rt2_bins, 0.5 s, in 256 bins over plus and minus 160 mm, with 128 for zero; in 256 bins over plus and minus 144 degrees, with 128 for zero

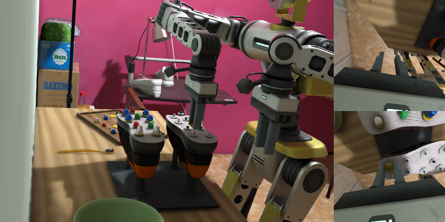R 364 100 1008, 0 1 -100, -12 -99 -1, 24. L 330 359 1047, 0 0 -100, -14 -99 0, 30. Base. Camera 892 1043 1350, -41 -87 -28, -91 39 12

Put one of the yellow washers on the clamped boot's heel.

0 127 128 119 128 128 128 213 128 128 128 128 128 128 184 128 128 128
